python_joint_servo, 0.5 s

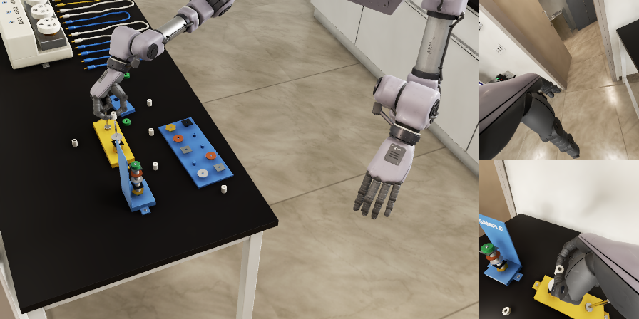R joints 2 35 88 39 -51 36, 513 -466 151, 14 41 -90, 87 -49 -8, 3, tips 15 32 108, 22 56 109, 5 45 64, -12 42 57, -28 39 52. L joints 13 7 122 7 -98 4, 494 296 315, 0 0 -100, -100 0 0, 96, tips 15 12 123, 26 -105 124, 5 -106 125, -16 -106 122, -40 -102 103. Torso joints 613. Base. Camera 1436 496 1285, -62 -36 -70, -55 83 5
right.servo_j([0.033, 0.613, 1.539, 0.672, -0.889, 0.636])
right.gripper.move(0.003)
right.move_thumb(0.015, 0.032, 0.108)
right.move_index(0.022, 0.056, 0.109)
right.move_middle(0.005, 0.045, 0.064)
right.move_ring(-0.012, 0.042, 0.057)
right.move_little(-0.028, 0.039, 0.052)
left.servo_j([0.231, 0.125, 2.133, 0.116, -1.714, 0.067])
left.gripper.move(0.096)
left.move_thumb(0.015, 0.012, 0.123)
left.move_index(0.026, -0.105, 0.124)
left.move_middle(0.005, -0.106, 0.125)
left.move_ring(-0.016, -0.106, 0.122)
left.move_little(-0.040, -0.102, 0.103)
torso.move(0.613)
base.move(0.000, 0.000, 0.000)

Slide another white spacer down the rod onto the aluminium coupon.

right.servo_j([0.026, 0.603, 1.528, 0.662, -0.857, 0.627])
right.gripper.move(0.000)
right.move_thumb(0.016, 0.036, 0.107)
right.move_index(0.022, 0.053, 0.108)
right.move_little(-0.027, 0.040, 0.052)
left.servo_j([0.231, 0.126, 2.133, 0.117, -1.715, 0.068])
